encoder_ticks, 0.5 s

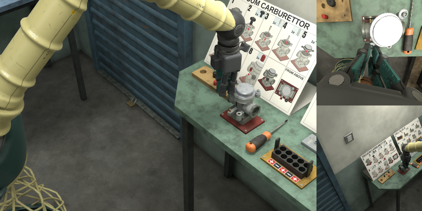R joints 142 7 6 92 -11 -51 13, 808 -232 137, 0 1 -100, -10 -100 -1, 8. Torso joints 511. Camera 175 -1190 1051, 29 70 -65, 90 -42 -5
3664,2124,2114,3097,1922,1469,2198,8,511

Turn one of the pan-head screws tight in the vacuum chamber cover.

3658,2022,2024,3081,2100,1465,2591,0,510
